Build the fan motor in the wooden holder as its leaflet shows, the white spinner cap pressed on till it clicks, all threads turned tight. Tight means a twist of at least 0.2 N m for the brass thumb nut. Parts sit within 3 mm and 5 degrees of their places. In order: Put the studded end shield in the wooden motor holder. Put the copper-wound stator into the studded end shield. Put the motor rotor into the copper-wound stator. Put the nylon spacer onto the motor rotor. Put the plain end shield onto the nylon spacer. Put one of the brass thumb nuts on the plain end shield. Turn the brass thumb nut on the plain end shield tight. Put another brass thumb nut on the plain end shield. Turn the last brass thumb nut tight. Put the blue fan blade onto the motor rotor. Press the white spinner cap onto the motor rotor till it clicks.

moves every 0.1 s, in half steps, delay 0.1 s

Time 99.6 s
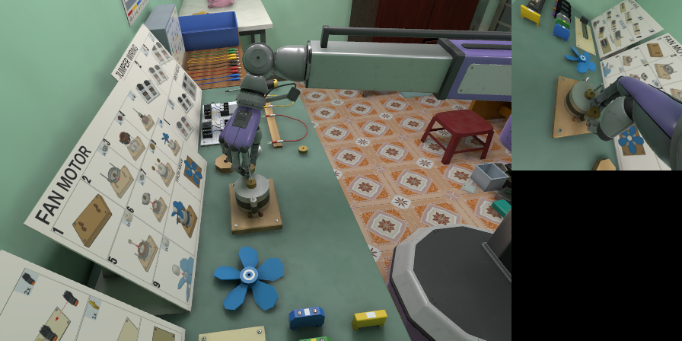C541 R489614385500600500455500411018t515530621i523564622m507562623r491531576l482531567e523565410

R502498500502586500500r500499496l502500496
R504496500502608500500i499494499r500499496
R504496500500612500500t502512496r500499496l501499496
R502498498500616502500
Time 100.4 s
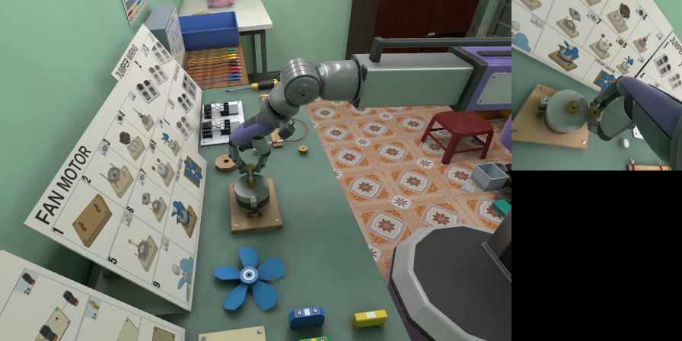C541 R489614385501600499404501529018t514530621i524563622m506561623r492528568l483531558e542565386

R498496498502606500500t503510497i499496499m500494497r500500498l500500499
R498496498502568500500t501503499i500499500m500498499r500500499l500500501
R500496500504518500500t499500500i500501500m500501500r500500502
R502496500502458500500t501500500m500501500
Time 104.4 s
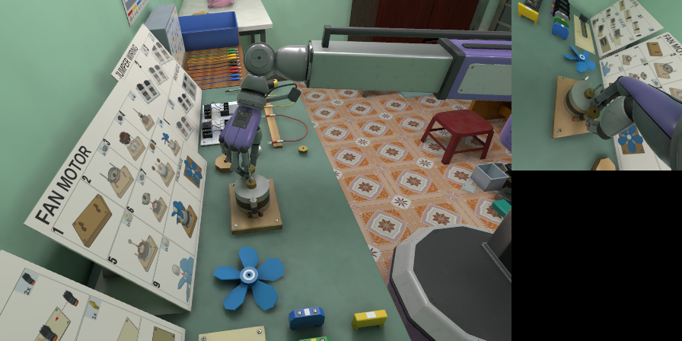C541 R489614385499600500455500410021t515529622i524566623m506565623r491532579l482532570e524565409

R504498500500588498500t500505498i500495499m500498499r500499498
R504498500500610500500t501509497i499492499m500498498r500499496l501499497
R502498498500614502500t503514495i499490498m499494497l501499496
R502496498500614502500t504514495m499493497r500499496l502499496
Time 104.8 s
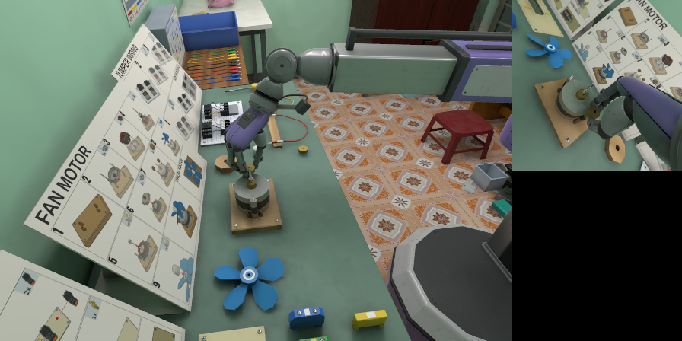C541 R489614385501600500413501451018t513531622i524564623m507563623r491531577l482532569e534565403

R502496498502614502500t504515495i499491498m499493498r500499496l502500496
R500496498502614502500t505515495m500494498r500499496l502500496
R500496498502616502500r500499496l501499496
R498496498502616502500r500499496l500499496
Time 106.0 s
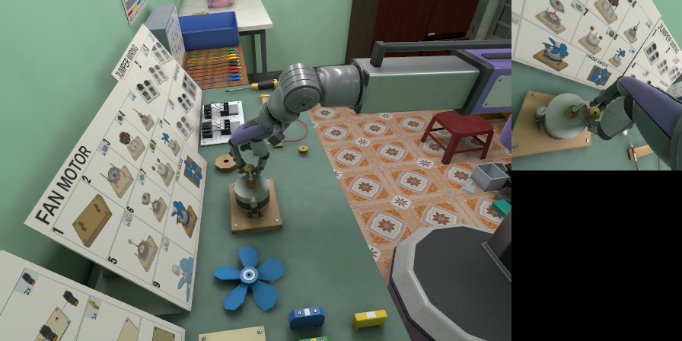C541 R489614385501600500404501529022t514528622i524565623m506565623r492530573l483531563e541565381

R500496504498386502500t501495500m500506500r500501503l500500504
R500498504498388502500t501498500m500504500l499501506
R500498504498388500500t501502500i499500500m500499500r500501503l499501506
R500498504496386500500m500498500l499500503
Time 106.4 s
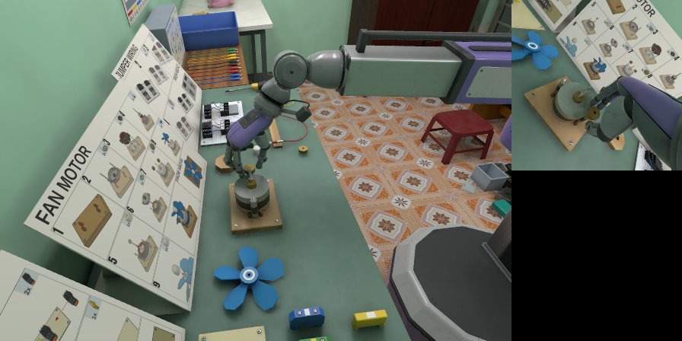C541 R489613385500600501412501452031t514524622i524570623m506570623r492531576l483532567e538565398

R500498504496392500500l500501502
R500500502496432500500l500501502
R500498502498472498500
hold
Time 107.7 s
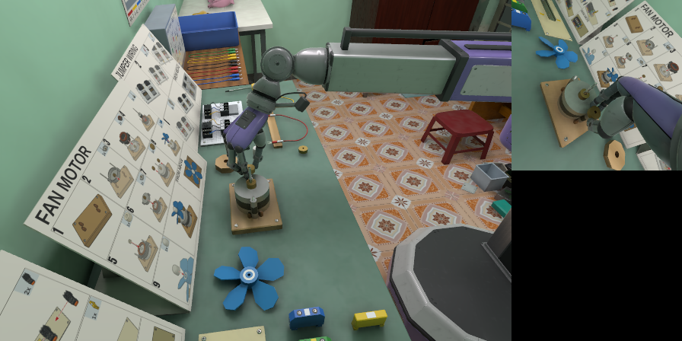C541 R489614385501600500418501443019t513530622i524564623m506564623r492532578l482532570e532565405

R502496498502614502500t504515494r500499496l502499496
R500496498502614502500t504515495i498490498m500493498r500499496l502500496
R500496498502614502500r500499496l502500496
R500496498502614502500t505516495r500499496l501499496
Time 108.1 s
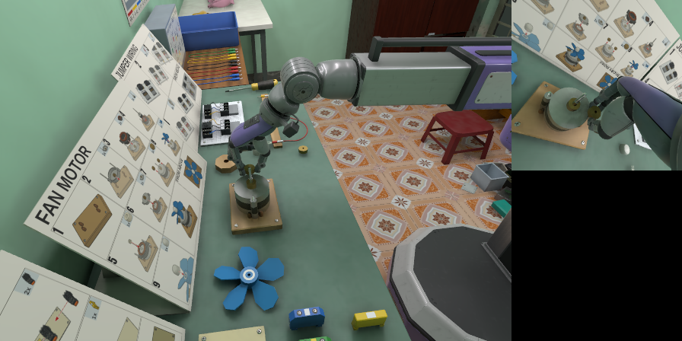C541 R489614385501600499402501519017t513531622i524563623m506563622r492530574l483531565e542566388

R500496498502614502500r500499496l501499496
R500496498504590500500t503508498i499496499m500497499r500500499l500500499
R500496500504546500500t501500500i501500500m500500499r500501502l500501502
R500496500502488500500t500499500i500501500m500501500
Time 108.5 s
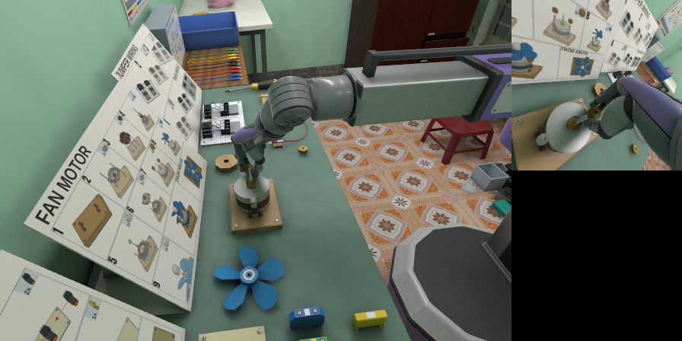C541 R489614384500600500436500577018t512531622i524563623m506563623r492529571l483530561e535566371

R502496502500432500500i500501500
R502496502500400500500t501500500i500501500m500501500
R502496502500388500500t501499500i500501500m500501500
R502496502498386500500t501495500i500506500m500505500l500500501
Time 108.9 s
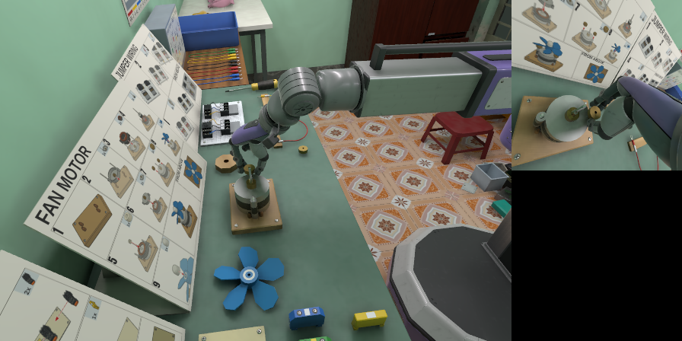C541 R489614384501600500408501539021t513529622i524565623m506566623r492530573l483531564e540565378

R502496504498386502500t501494500m500506500r500500502l499500502
R500496504498388502500t501496500i500504500m500504500r499501503
R500498504498388500500t501499500m500501500l499501504
R500498504496388500500t501507500i500493500m500495500r499501503l500501506
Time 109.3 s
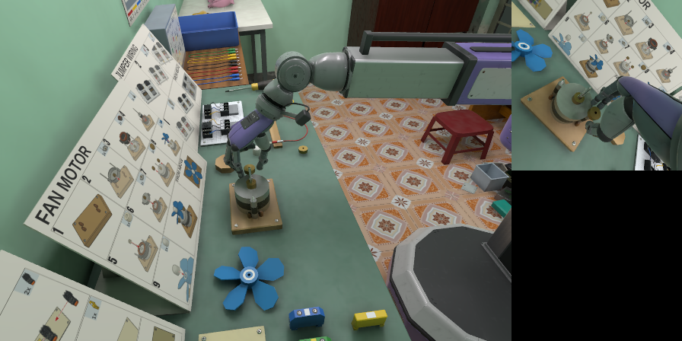C541 R489614384500600501408501461032t514524622i524570623m506571623r492531575l482531565e540565396

R500500504496386500500
R500498504496410500500i500492499m500495500
R500498502498450498500t500505500m500495500
R502498502498508498500t500502499i499498500m500499500
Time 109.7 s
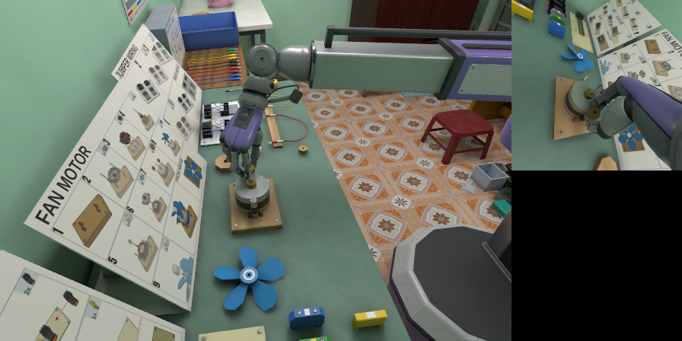C541 R489614385499600500454500411021t515529623i524565623m506566623r491532579l482532570e525565409

R502498500500566498500t501507497i499495499m500498499r500499498l500501500
R504498500500602500500t501513496i498492499m500496498r501499496l501500497
R504498500500614502500t503516495i498490498m500494497l502499496
R504496500500614502500r500499496l502499496
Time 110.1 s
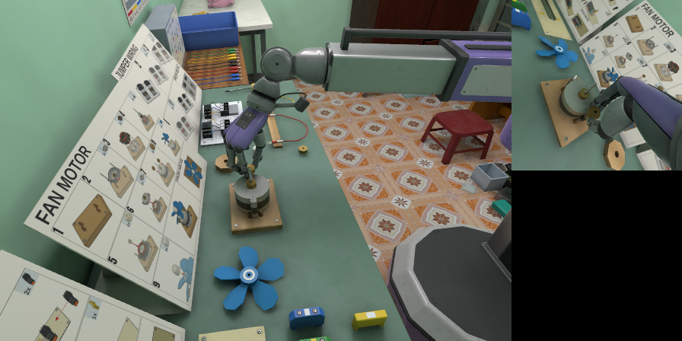C541 R489614385501600500418501443018t513531622i524564623m506563622r491531577l482532568e532565405

R502496498500614502500t505515495i499490498m500494498r500499496l501499496
R502496498502614502500r500499496l501499496
R500496498502614502500r500499496l501499496
R500496498502614500500r500499496l501500496
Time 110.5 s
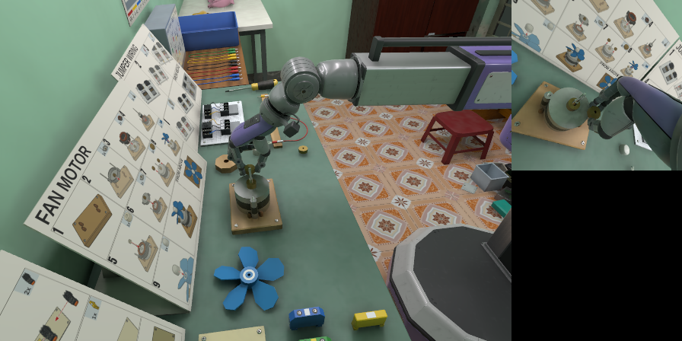C541 R489614385501600499402501519017t513531622i524563623m507563622r492530572l483530563e542566388

R500496498502616500500t506516495r500499496
R500496498504590500500t503508498i499495499m500497499r500500499l500500499
R500496498504544500500t501500500i500501500m500500499r500501502l500500502
R500496500502486500500t500499500m500501500
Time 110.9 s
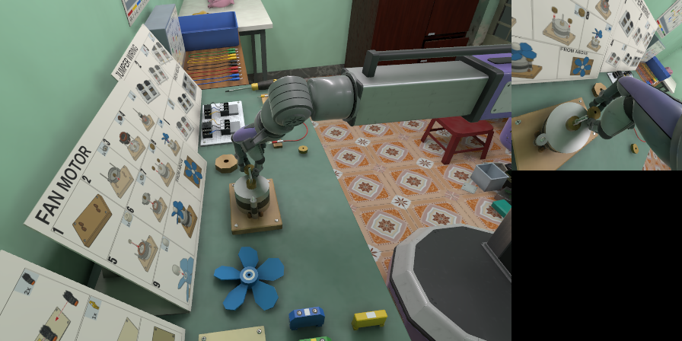C541 R489614384500600499436500577017t512531622i524563623m507563622r492529570l484530560e535565371

R500496502500434500500i500501500
R502496502500400500500t501499500i500501500m500501500
R502496502500388500500i500501500m500501500
R502496502498386500500t500495500i500505500m500505500l500500501
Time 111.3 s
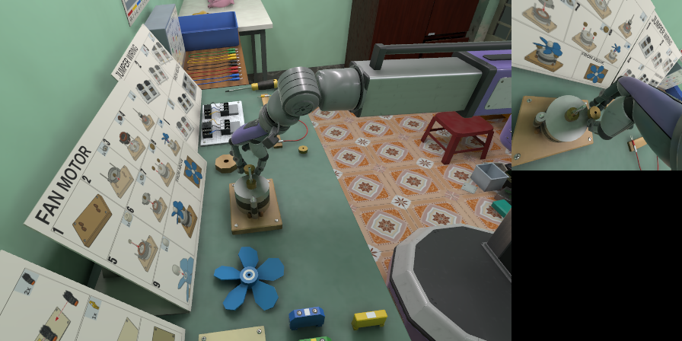C541 R489614384501600500408501538021t513529622i525565623m506566623r492530572l484530562e540565378

R502496504498388502500t501495500i500506500m500506500r500500502l499501505
R500498504498388502500t502496499m500505500r500500504
R500498504498386500500t502499500i499502500m500501501r500501504l499501505
R500498504498386500500t502507500i499493500m500496500r499501504l499502506
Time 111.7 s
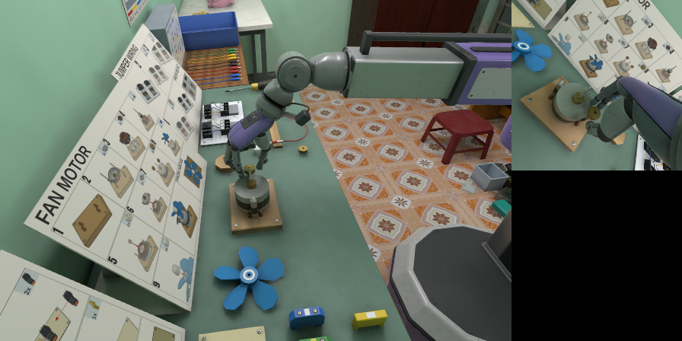C541 R489614384500600501408501461032t514524622i525570623m506571623r492530575l483531566e540565396

R500498502496386500500t501506500m500492500
R500500502496410498500t501506500i500492499m500494500l500501503
R500498502498452498500t500502500m500495500
R502498502498508498500t500503499m500500499
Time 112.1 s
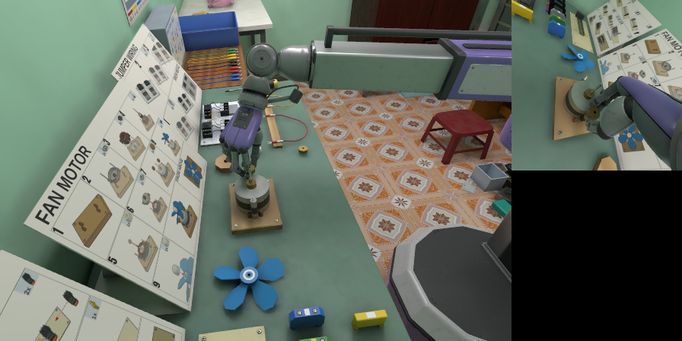C541 R489614385500600501454500411021t515529622i524565623m506564623r491531579l482532570e525565409

R504498502498566498500t500508497i499494499m500497498r500499497l501500499
R504498502500602500500t501514495i498492498m499495497r501499496l501499496
R504498500500614500500t502515495i498490498m499494498l502499496
R502498500500614502500t503513496r500499496l502499496
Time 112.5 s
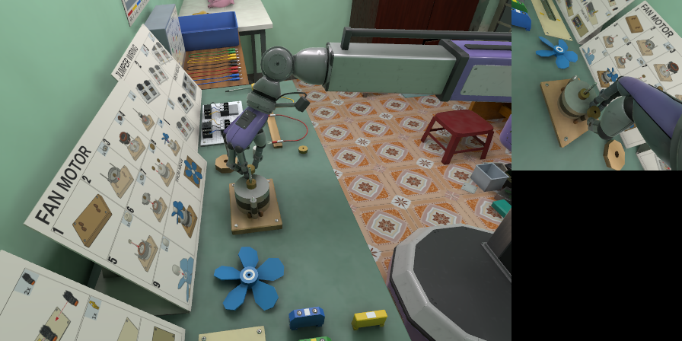C541 R489614385501600500418501442018t514531621i524564623m506564622r491531576l482532568e532565405

R502498500502614502500t504513496i498490498r500499496l502500496
R502498498502614502500r500499496l501499496
R500498498502616500500r500499496l501499496
R500498500502614500500r500499496l500499496
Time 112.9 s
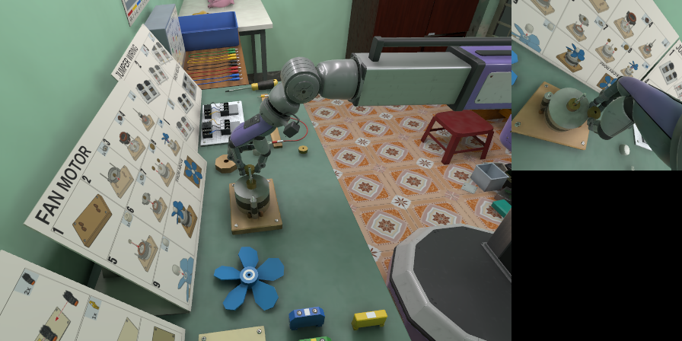C541 R489614384501600499402501520017t514531621i524563623m506563622r492530572l484531563e542566388

R500498500504614500500
R500496500504590502500t502507498i499496499m500498499r500500499l500500499
Rt500501500i500501500m500501500r500501502l500500502
R502496500502486500500t501500500
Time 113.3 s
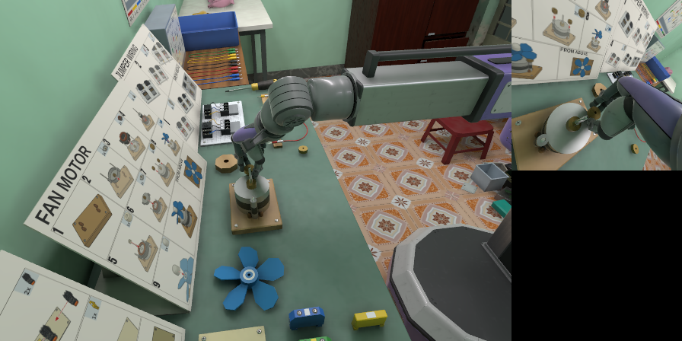C541 R489614384499600500436500577018t513530622i524563623m505563622r492529570l483530560e535565371

R502496502500434498500t501499500i500501500m500501500
R502496502500400498500
R502496502500388500500t500499500i500501500m500501500
R502496502498388502500t500495500i500504500m500504500l500500501
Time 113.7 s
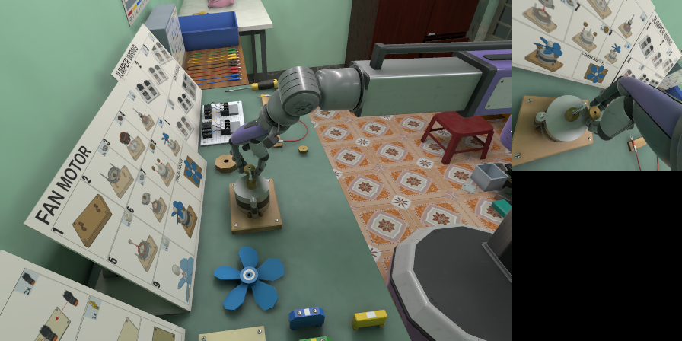C541 R489614384501600500408501538022t514529622i524565623m505565622r492530572l483530562e540565378

R502498504498388502500i500506500m501506500r500500503l500501504
R500498504498386500500t501497500i500504500r500501503l499501505
R500498504498386500500m501502501r500501503
R500498504496388500500t501502500i500499500m500498501r499501503
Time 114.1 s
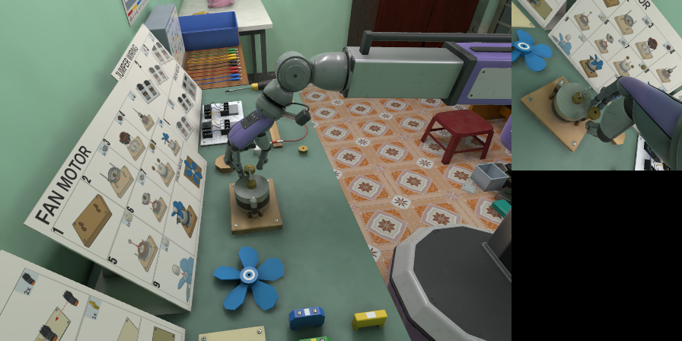C541 R489614384501600501408501461031t514524622i524570623m506571622r492530574l483531565e540565396

R500500502496386500500l500501502
R500500502498410500500r500500502l500502504
R500498502498452498500i500499500
Rr500500501
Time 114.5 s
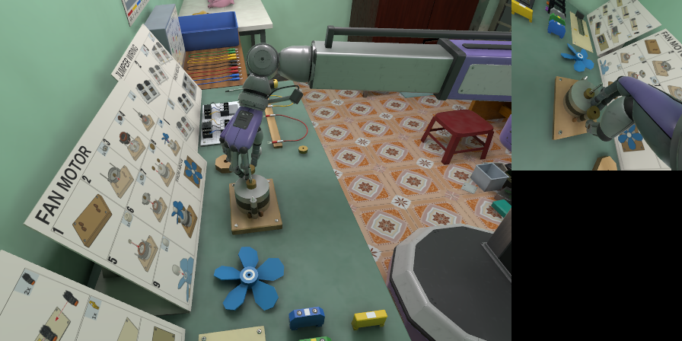C541 R489614385499600501454500411028t515526622i524569623m506568623r491531577l482532568e525565409

hold
Rl500500501
Rt500502500i500497500m500497500
Rt500505500i500494500m500494500
R502498500500508500500i500494500m500494500
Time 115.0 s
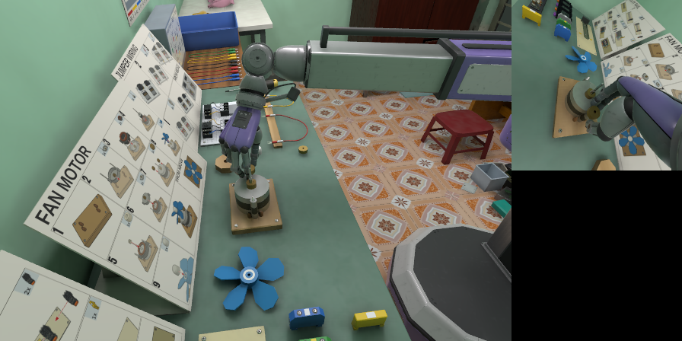C541 R489614385500600500456500410026t515526622i524568623m506568623r491531578l482532570e523565410

R502498500500546500500t500505500i500495499m500495499
R502498500500586500500t501503499i499498500m500497499
R504498500500608502500t502509497i499496499m500495498r500499497l501499498
R502496500502614502500t503515495i498494499m500493497r500499496l501499496
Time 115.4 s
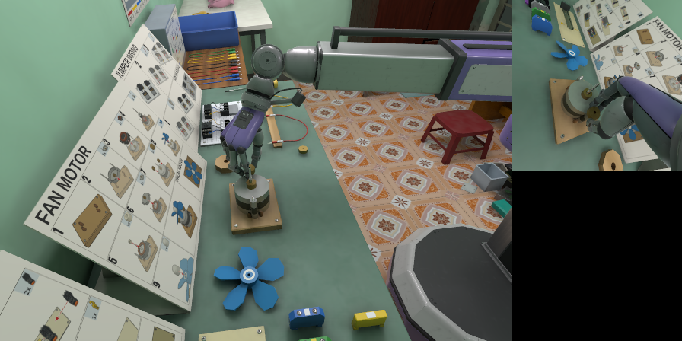C541 R489614384501600500431501427020t514529622i524563623m506564623r491531578l482532570e530565406

R502496500502614502500t503516494i499492498m500492496r500499496l502499496
R502496498502614502500i499492498m500491496r500499496l502499496
R502496498502614502500i499492498r500499496l502500496
R500496498502614502500t503515495r500499496l501499496
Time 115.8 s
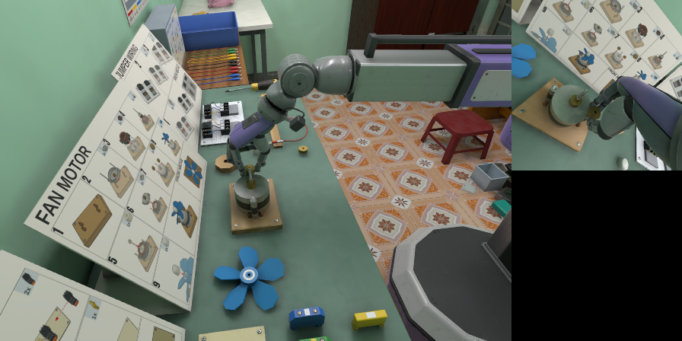C541 R489614384501600499400501499017t514531622i524563623m506563623r491530575l483531566e541565390

R500496498502616502500r500499496l501499496
R500496498504608502500t503512497i499495499m499494498l501500498
R500494498504568502500t501504499i500498500m500498499r500500501l500500501
R500494500502518500500t501500500i500501500m500501500
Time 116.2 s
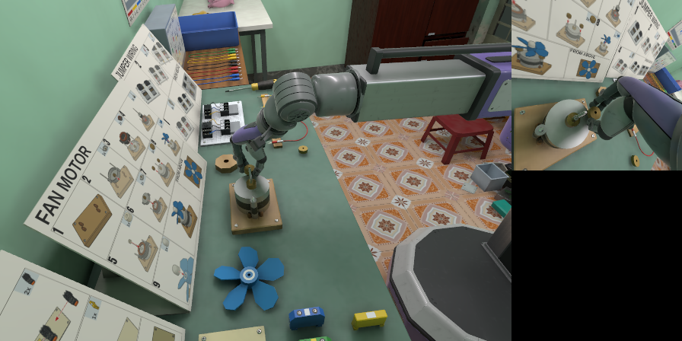C541 R489614384500600499429501571017t513530622i524562623m506563623r492529571l484530561e536566372

R502496502500458498500t501499500
R502496502500414500500t501499500i500501500l500501502
R502496502500392500500t501499500i500501500m500500499l500501501
R502496504500388500500t500497500i500503500m500502500
